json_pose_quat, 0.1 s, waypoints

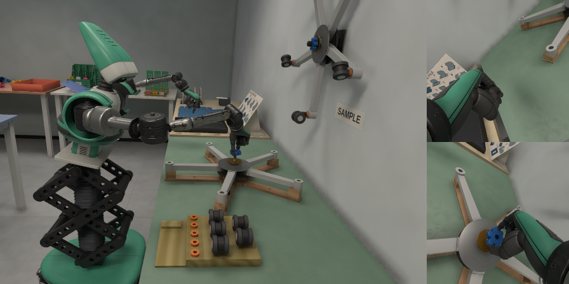R 671 -117 144, 1 0 -100, 50 87 0, 23, tips 15 20 124, 15 71 125, 6 45 63, -10 42 56, -22 41 51. L 481 398 206, 0 -1 -100, -99 10 0, 0, tips 21 -44 80, 18 -48 125, 6 -44 74, -10 -40 66, -22 -39 60. Base. Camera 451 -1355 590, 9 95 -31, 100 -7 6
{"right": {"position": [0.671, -0.117, 0.144], "rotation": [0.004, 0.258, 0.966, -0.001], "gripper": 0.023, "thumb": [0.015, 0.020, 0.124], "index": [0.015, 0.071, 0.125], "middle": [0.006, 0.045, 0.063], "ring": [-0.010, 0.042, 0.056], "little": [-0.022, 0.041, 0.051]}, "left": {"position": [0.481, 0.398, 0.206], "rotation": [0.002, 0.671, -0.742, 0.001], "gripper": 0.000, "thumb": [0.021, -0.044, 0.080], "index": [0.018, -0.048, 0.125], "middle": [0.006, -0.044, 0.074], "ring": [-0.010, -0.040, 0.066], "little": [-0.022, -0.039, 0.060]}, "base": [0.000, 0.000, 0.000]}

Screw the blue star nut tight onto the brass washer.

{"right": {"position": [0.671, -0.117, 0.137], "rotation": [0.000, 0.259, 0.966, 0.000], "gripper": 0.007, "thumb": [0.016, 0.036, 0.121], "index": [0.017, 0.056, 0.122], "ring": [-0.010, 0.041, 0.057], "little": [-0.021, 0.041, 0.051]}, "left": {"rotation": [-0.001, 0.671, -0.741, 0.002], "thumb": [0.021, -0.045, 0.080], "middle": [0.007, -0.044, 0.074], "ring": [-0.010, -0.040, 0.067], "little": [-0.023, -0.039, 0.061]}}
